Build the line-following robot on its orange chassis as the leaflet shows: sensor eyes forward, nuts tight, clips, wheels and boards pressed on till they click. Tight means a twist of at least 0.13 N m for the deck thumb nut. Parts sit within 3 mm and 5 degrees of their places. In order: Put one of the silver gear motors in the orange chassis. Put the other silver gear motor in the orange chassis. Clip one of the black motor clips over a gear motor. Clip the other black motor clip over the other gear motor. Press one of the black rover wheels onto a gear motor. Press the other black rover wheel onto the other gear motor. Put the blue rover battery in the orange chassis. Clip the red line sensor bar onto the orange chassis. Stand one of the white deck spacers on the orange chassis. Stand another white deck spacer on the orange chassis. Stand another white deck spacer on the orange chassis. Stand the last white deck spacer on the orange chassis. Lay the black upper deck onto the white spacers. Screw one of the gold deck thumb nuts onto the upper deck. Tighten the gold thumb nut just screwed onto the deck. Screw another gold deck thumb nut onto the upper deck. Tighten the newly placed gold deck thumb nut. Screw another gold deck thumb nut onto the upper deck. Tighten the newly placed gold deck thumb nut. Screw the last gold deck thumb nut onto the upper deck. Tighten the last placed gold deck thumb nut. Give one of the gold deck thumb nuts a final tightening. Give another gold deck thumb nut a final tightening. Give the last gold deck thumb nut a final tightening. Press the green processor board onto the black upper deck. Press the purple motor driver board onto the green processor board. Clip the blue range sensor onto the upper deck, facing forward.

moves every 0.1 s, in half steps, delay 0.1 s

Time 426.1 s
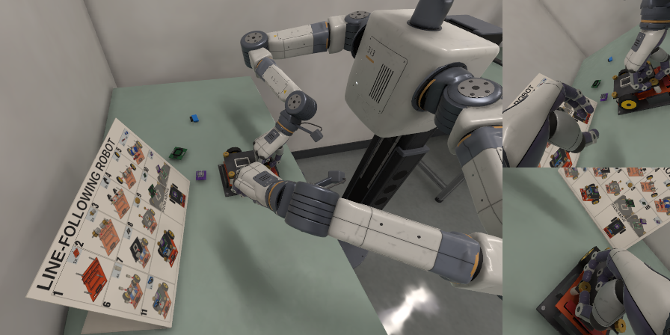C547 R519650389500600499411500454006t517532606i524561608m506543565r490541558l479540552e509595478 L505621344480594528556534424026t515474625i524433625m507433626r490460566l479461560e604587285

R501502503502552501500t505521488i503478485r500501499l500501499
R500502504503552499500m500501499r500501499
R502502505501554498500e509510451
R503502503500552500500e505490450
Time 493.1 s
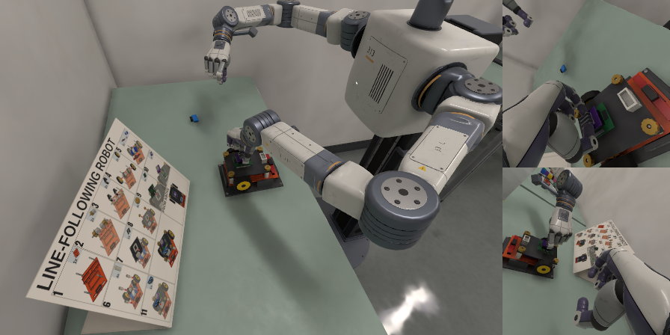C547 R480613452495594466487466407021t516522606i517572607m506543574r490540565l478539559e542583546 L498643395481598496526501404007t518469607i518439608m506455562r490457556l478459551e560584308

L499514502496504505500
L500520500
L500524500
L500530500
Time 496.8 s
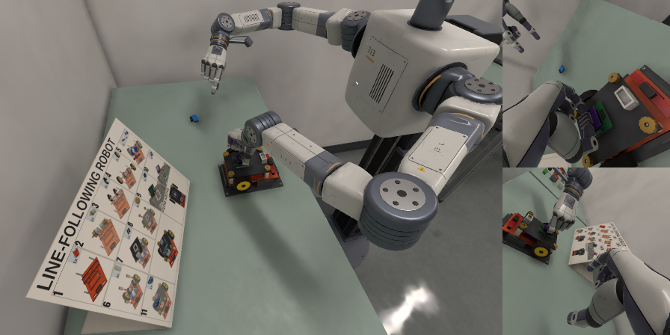C547 R472622459477591466503466406052t515502625i515594625m506543574r490540566l478539559e543586546 L498644395479598495525500403009t518471607i518438608m506455562r490457556l478459551e560585308

R444598552514478576500t500501499i500498499 L501474494502498501500i498493500m500502507r500503504l500501503
R443598549518480574500t500502499i500499499m500500501e512538499 L503448479506494501500t500502499m500501508r500502507l501502506e518474480
R448592543518486563500t500504500i500498500e505538494 L507438440520484500500t500498499i500500499m500501507e560480448
R455584537517490551500t500510500i500491500m501500498r500501498l500500499 L513444396536472498500m500500505r500501503l500500503e603500421
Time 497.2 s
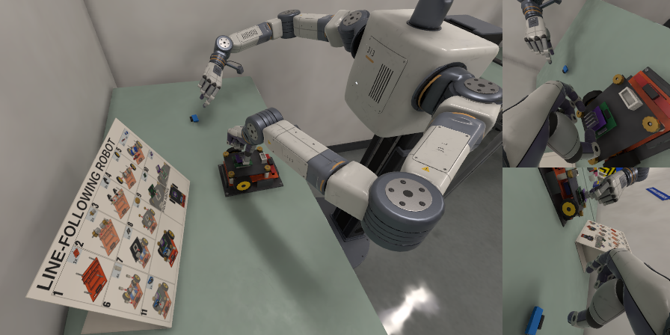C547 R458641469439573468530483406048t515503624i515590625m506543574r490540566l479539559e547594547 L499639394479598496526502404019t517477607i517430608m506457569r490460560l478460554e562583306

R472570523512494532500t500501500i500499500m500501500r499500500l500499500 L517452368546462494500r500500502l500500502
R487552510506498516500t500498500i500501500 L519460359547460493500r500500502l500500502
R494530504m500500501r500500501l500500501 L518464361536470492500m500500501r500500502
R497512503 L515466369522482495500r500500502
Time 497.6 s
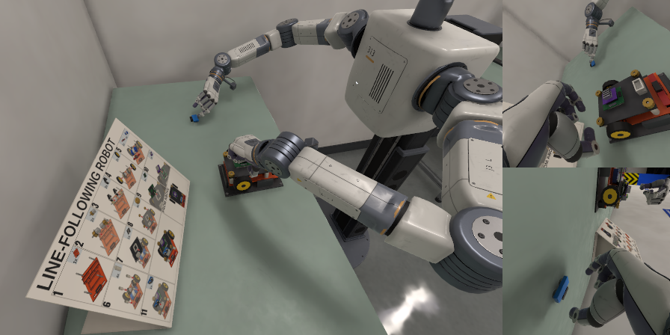C547 R451656475424558470537500407042t515508624i515587625m506544574r490540566l479539559e547602544 L502628370479596519549527417016t517475606i517431607m506457574r490460564l479460558e586585290

L513468383510492498500
R500500500 L512474405e550488487
L508484442e525490494
Le505492498
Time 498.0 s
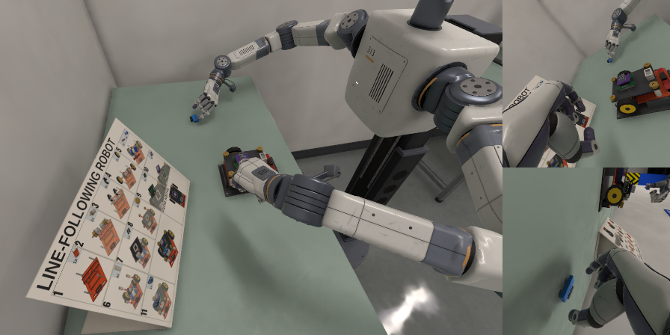C547 R451657475424558470537500407045t515506624i515587625m506544574r490540566l479539560e547603544 L505622346479594527556534425015t517475606i517431607m506457574r490460566l479460559e603584285

L498500499
hold
hold
R500514504500498500500t500505500i500495500
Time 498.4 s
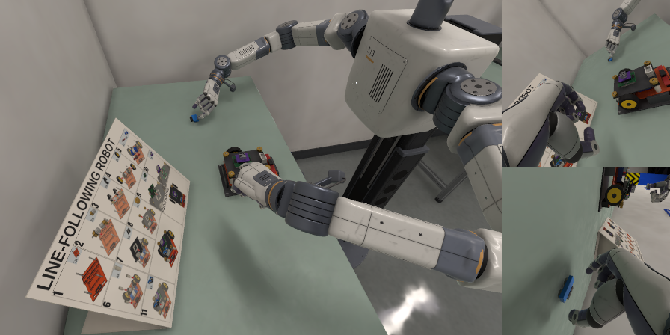C547 R451657475424558470537500407045t515506624i515587625m506544574r490540566l479539560e547603544 L505621344479594527556534424015t517475606i517431607m506457574r490460566l479460559e604583285

R499528508500496500500e500526489
R498536505t500505500i500495500e505538485
R499534502500498500500t500504500i500495500e505536485
R500520500t500504500i500495500e506522492
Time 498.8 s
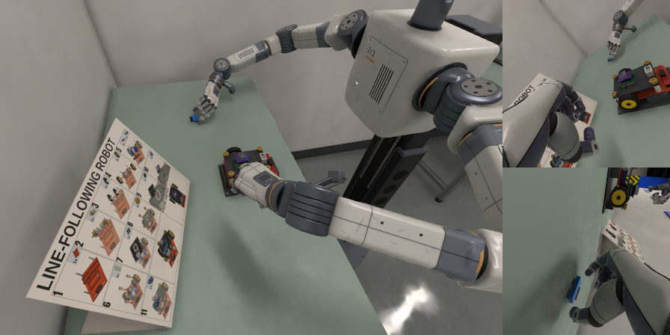C547 R451662476425558468539500408038t515510624i515583625m506544574r490540566l479539560e547607542 L505621343479594527556534424015t517475606i517431607m506457574r490460566l479460559e604583285

Ri500495500e501508498
R500500500t500503500i500495500
Rt500504500i500495500
Rt500504500i500495500 L500500500
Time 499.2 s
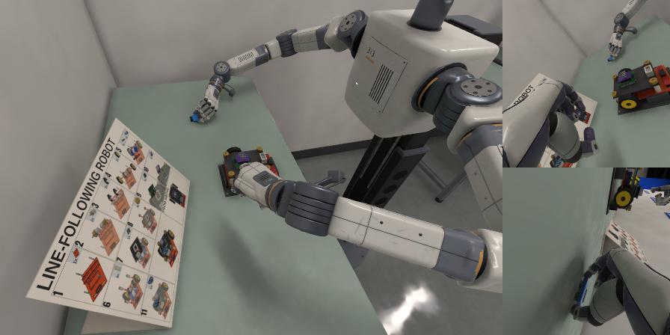C547 R451664476425558468539500408031t515514624i515577625m506544574r490540566l479539560e547610541 L505621343479594527556534424015t517475606i517431607m506457574r490460566l479460559e603584285

Rt500504500i500495500
Rt500501500i500499500
Rt500504499i500495499m500500499r500500499l500500499
Rt501509499i501491498m500500497r500500497l500500497
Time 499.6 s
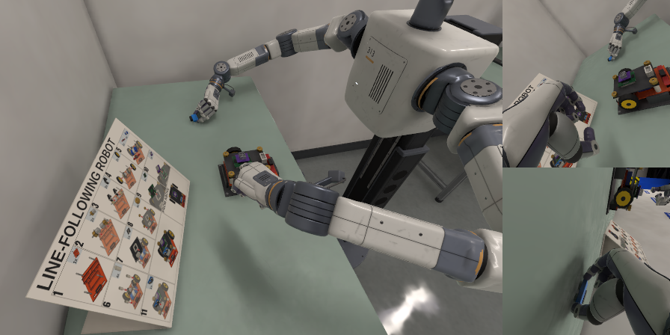C547 R451664476425558468539500408027t515517624i515574626m506543574r490540566l479539560e547610541 L505621343479594527556534424015t517475606i517431607m506457574r490460566l479460559e604584285

Rt501512498i502488497l501500497
Rm500500497r500500497
R505490494501500498500t500512498i501489498m500500497r500500497l501501497
R515472481502500495500m500500497r500500497
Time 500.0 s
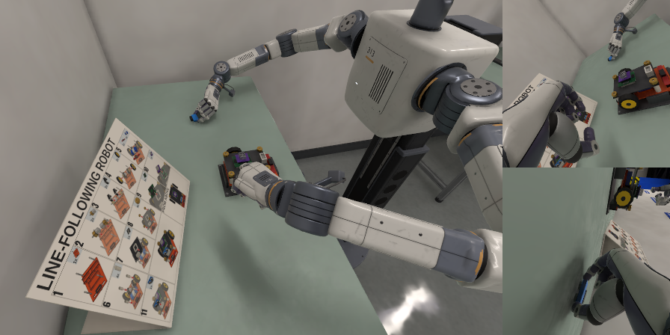C547 R451664476425558468539500408025t515518624i516572625m506544571r490540563l479539557e547610541 L505621343480594527556534424015t517475606i517431607m506457574r490460566l479460559e604584285

R535456456505500483500t501512498m500500497r500500497l500500498
R557450427509502469500i501488498m500500497r500500497l500500498
R574450404511502455500
R579452395514502445500m500500497r500501497l500501498
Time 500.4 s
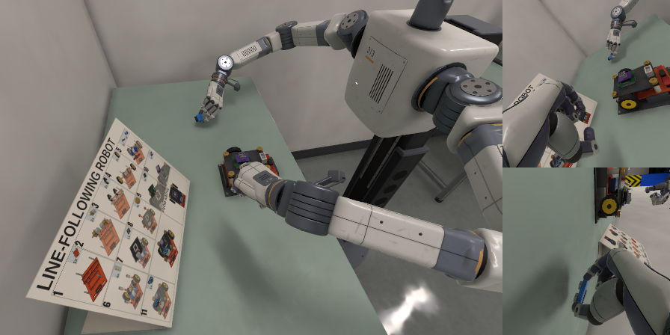C547 R460656465435570472538498408025t515518624i515572625m507544567r490540559l479540554e546603543 L505621344480594527556534424015t517475606i517431607m506457574r490460566l479460559e604584285

R578452394517504437500e438468462
R578452394522506431500e425474442
R577452392524506427500m500501498r499501499l500501499e418482424
R577454390524506425500e417490406
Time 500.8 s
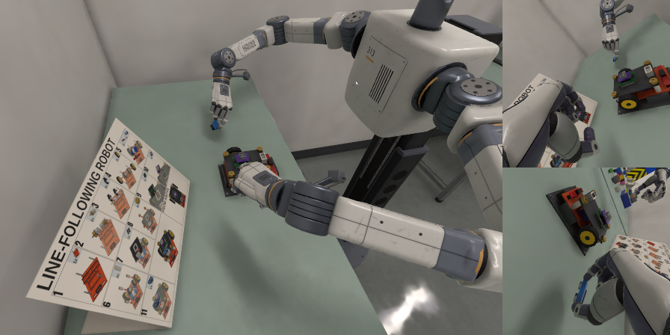C547 R478647443472595484534495406025t515518624i515572625m507544564r491541557l479541552e534596536 L505621344480594527556534424015t517475606i517431607m506457574r490460566l479460559e603583285

R577456392524506427500e423492398
R577456390525506430500t500511499r500502499e431494390
R577458390523506434500e439494385
R579460391522504440500
